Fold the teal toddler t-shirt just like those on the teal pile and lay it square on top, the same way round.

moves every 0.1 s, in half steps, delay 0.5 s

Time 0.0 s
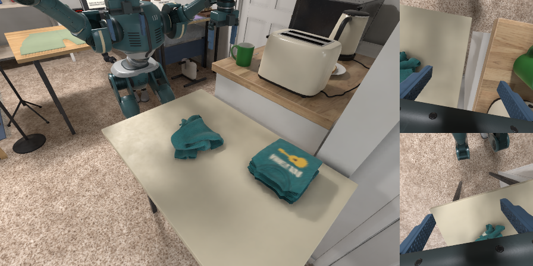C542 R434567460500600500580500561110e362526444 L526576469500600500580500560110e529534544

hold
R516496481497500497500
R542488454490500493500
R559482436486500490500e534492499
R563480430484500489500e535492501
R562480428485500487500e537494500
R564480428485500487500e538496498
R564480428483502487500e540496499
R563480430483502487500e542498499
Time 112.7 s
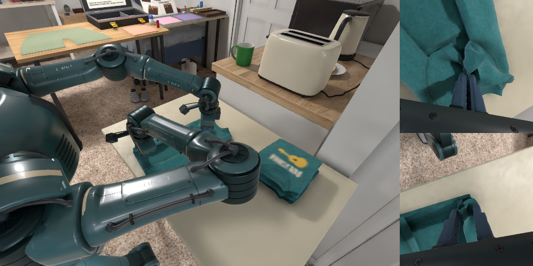C542 R452635372476592531444461573024e517571303 L512635400500597526502474597003e439566396

R516502481491500493500
R516500481491500493500
R516500481491500493500
R516498481493500494500
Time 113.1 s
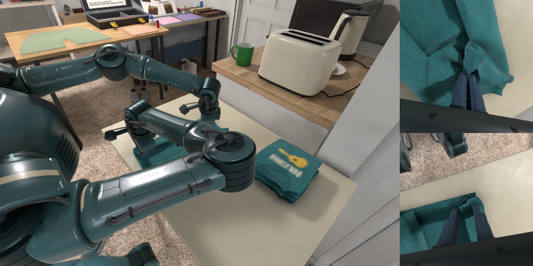C542 R454636369482595524442470575024e517568305 L512635400500597526502474597003e439566396

R514484481491500493500
R514466481488500492500
R512456480486500490500
R511458482486500490500
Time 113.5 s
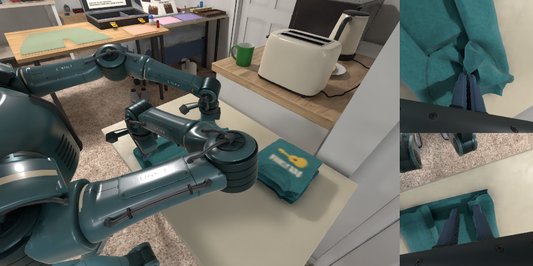C542 R457636365486597518440477577024e517567303 L512635400500597526502474597003e439566396

R508472488
hold
hold
hold
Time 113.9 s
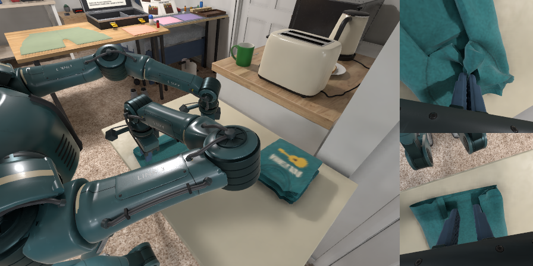C542 R460630361492599510439487578024e516561303 L512635400500597526502474597003e439566396

hold
hold
L499498498498500499521
L499496498494500498500
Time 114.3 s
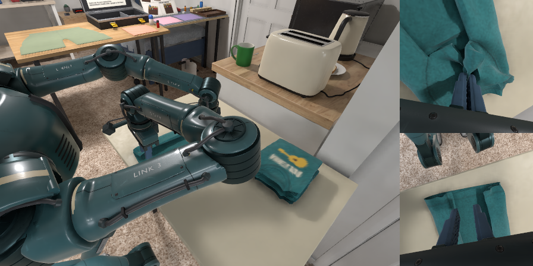C542 R461626359494600507439491579024e516559302 L512635400500597526502474597003e439566396

L499496498494502500500
L501496498494502500500
L501498498
L499500498
L497500487496498499500
L496500476494498500500
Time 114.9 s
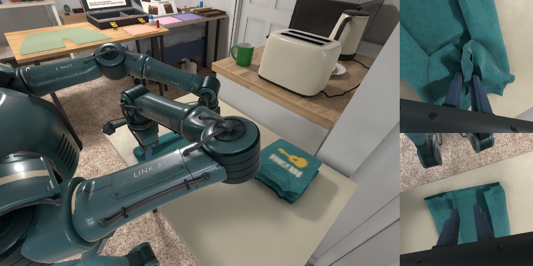C542 R461626359494600507439491579024e516559303 L512634399501597523502477597024e438566398

L496500470494496500500
L497502468494496500500
L496500470494498500500
L495498472494498500500
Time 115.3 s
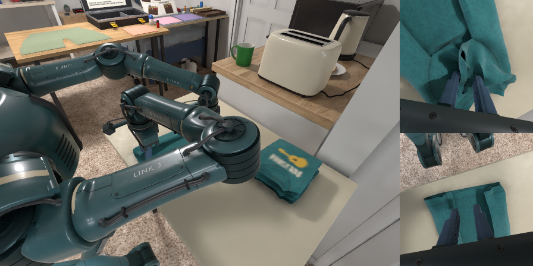C542 R461626359494600507439491579024e516559303 L511634398501598520502480598024e438566398

L494480478492492500500
L492462483492490500500
L491452489492488500500
L491456487490490499500
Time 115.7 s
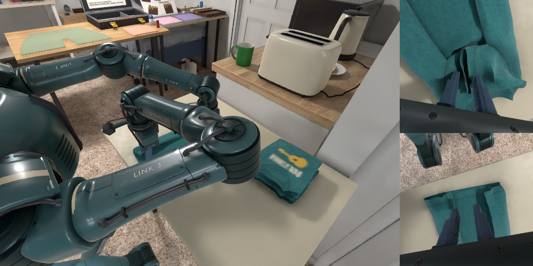C542 R461626359494600507439491579024e516559303 L510634392500599515500485599024e438565398

L495472495494494498500
L497490497
hold
hold
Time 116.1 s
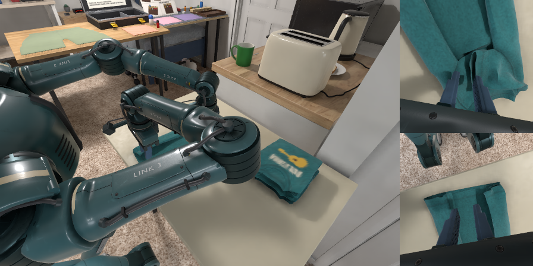C542 R461626359494600507439491579024e516559303 L509628387499600510494490599024e436562399

R527484501499496498521e502488484 L480486511498492499521
R553468502497492497500e507484467 L459472522498486499500e465462538
R566460502497490497500e509486459 L449464527498482499500
R566462500499490498500e509492459 L448464523496482501500
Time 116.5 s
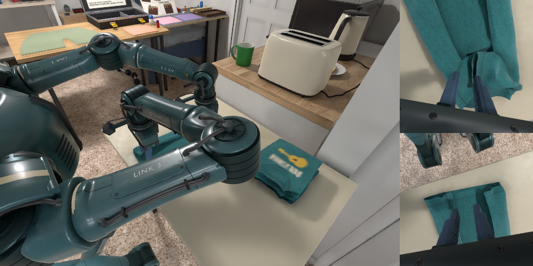C542 R461626359494600507439491579024e516559303 L508624387500600507491493599024e435560400

R566462500499490498500e506490464 L450464523496482501500
R564462501497490497500 L449464525498484499500
R564462501497490497500 L449464525498484499500
R566462502497490497500 L450466523496482501500
